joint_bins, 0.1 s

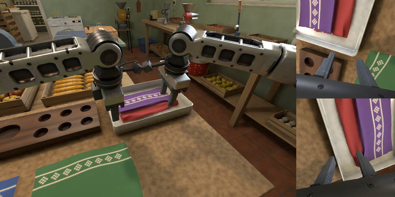R joints 94 40 -86 94 84 -86 -47, 524 -171 875, 24 4 -97, 95 18 24, 48. L joints 95 15 -87 88 81 -93 -6, 488 17 875, 23 4 -97, -95 -18 -24, 48. Torso joints 273. Base. Head -12 35. Camera 126 -19 1163, 80 -17 -57, -21 -98 0

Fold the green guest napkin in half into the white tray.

127 123 129 134 131 124 139 111 126 139 130 141 133 125 131 111 128 128 128 128 128 128
